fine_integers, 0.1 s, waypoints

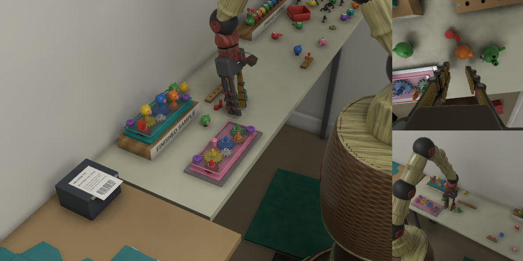R 490 -152 39, -20 7 -98, -35 -94 0, 37. Base. Camera 247 1080 931, 23 -75 -62, -96 -28 -2
49033,-15154,3858,-30411,5505,3271,3663,0,0,0

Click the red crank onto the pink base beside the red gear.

49235,-15254,3667,-29431,5327,6493,3663,-4,-1,1
